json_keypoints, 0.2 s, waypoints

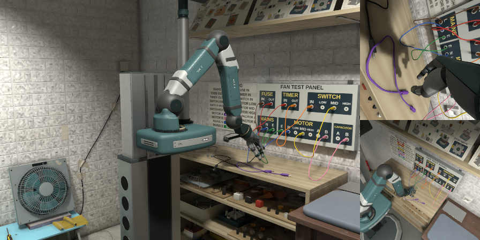R 176 451 73, 43 20 -88, -28 96 8, 13, tips 15 27 124, 15 66 125, 6 44 74. Base. Camera 1095 -803 457, -76 63 -14, 64 77 -1
{"arm": {"points": [124.6, 427.9, 178.4, 180.6, 435.6, 71.3, 171.4, 467.1, 73.8], "thumb": [15.0, 27.1, 124.5], "index": [15.4, 66.3, 125.2], "middle": [6.2, 43.8, 74.4]}, "base": [0.0, 0.0, 0.000]}

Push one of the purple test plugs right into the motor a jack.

{"arm": {"points": [150.5, 424.1, 160.0, 220.6, 438.2, 62.3, 209.9, 469.2, 64.6], "thumb": [15.2, 27.4, 124.3], "index": [14.8, 66.9, 125.5], "middle": [6.1, 43.9, 74.3]}, "base": [0.1, 0.0, 0.000]}
